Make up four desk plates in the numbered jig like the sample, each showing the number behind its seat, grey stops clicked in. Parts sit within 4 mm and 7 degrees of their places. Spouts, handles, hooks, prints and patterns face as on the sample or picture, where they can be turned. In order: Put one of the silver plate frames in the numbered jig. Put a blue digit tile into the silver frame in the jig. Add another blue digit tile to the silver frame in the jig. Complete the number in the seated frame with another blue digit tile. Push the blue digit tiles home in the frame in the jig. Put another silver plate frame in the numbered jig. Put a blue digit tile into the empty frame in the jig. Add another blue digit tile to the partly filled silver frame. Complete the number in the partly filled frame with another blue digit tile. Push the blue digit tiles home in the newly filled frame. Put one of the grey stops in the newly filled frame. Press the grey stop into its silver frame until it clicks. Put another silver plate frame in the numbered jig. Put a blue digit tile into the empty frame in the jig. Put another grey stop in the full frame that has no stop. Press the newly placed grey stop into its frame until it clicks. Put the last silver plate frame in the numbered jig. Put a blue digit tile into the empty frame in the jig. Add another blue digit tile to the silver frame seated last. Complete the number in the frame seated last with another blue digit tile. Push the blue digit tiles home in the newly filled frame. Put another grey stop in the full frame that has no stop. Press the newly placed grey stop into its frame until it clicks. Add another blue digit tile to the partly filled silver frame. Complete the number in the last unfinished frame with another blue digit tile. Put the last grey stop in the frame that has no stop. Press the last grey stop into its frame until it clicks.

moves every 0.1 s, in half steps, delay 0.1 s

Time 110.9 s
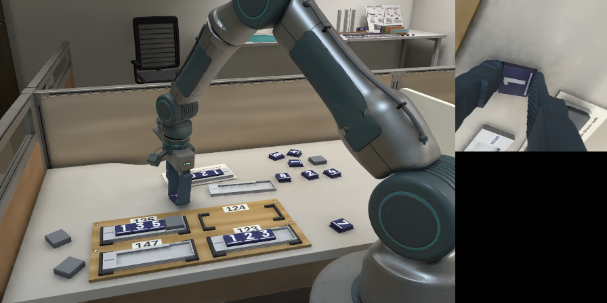C522 R463632496491599515448483584035e518505435

hold
R502478498500498500500
R502458496500494500500
R505444486500482502500
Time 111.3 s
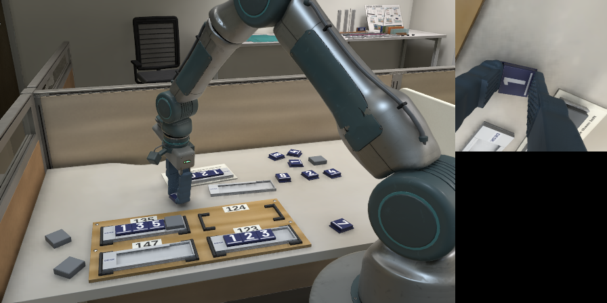C522 R463628495491599514446483582035e520503433

R507446472500468500500
R510456456498448500500
R512470440498432498500
R513482432498420500500
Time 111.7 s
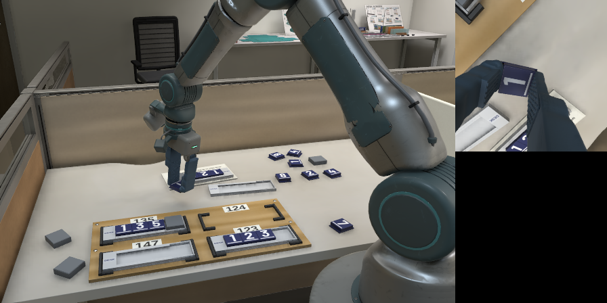C522 R465619486487599510420483557035e525496427

R513488426498412498500
R515494425496410498500
R515498423496410498500
R515498425498410498500
